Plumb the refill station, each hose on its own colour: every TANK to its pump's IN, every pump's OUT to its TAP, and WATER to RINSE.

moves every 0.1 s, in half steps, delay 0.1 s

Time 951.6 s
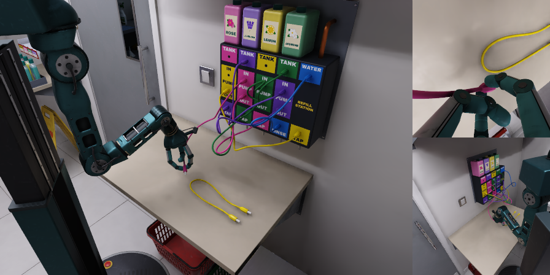C535 R472689472537586466499464407023t500529606i513508650m487507650e403655435

R484422546456448456500
R488412549459448453500
R489400553459450451500
R488392555460450449500
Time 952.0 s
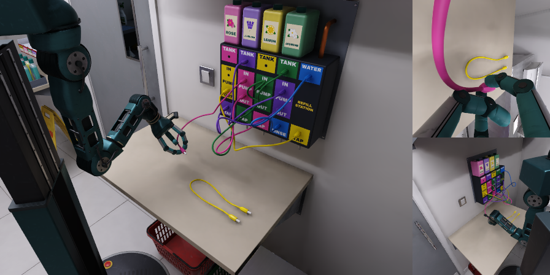C535 R470671481574557465514435425023t500529606i513508650m487507650e403655435

R486386556460452449500
R485380554460456449500
R487376554456460448500
R489372553450464448500
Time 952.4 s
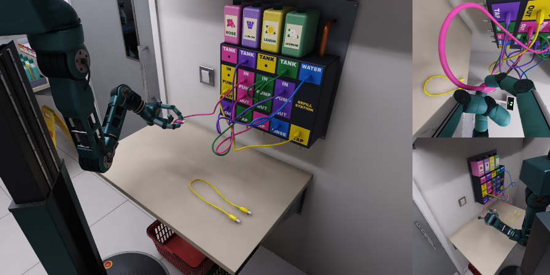C535 R469650492596522481509415448023t500529606i513508650m487507650e404655437

R496376550443470451500
R502380547438476456500
R511390545431484461500
R520402539425490466500
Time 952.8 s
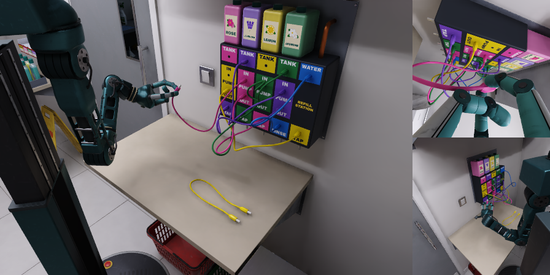C535 R467620504598482505483402490023t500529606i513508650m487507650e404654449

R534418532422496473500
R544430524420500481500
R557442512419506489500
R567452502419512495500
